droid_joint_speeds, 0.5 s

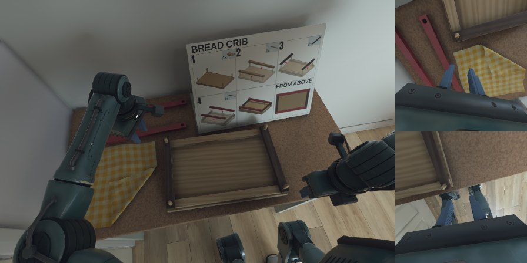R joints 93 25 -89 133 -86 90 -68, 262 -49 114, 0 0 -100, -6 -100 0, 38. L joints 82 55 -76 78 84 -97 -99, 526 377 106, -1 0 -100, -86 51 1, 32. Torso joints 310. Base. Camera 208 243 639, 48 -7 -88, -19 -98 -3

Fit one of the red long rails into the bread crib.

[0.00, 0.00, 0.00, 0.00, 0.00, 0.00, 0.00, 0.65, 0.00, -0.19, 0.03, -0.46, -0.08, 0.03, 0.44, 0.71, 0.001, 0.000, 0.000, 0.000]
